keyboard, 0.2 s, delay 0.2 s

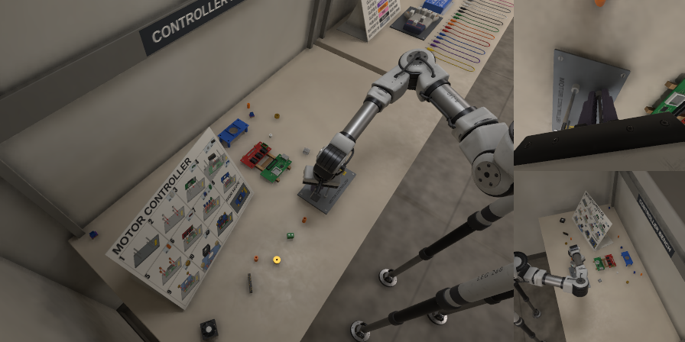R 224 872 526, 2 98 18, -99 -1 15, 11. Base. Camera 900, 2 83 56, 100 -2 0

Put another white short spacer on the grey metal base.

> f1 z10
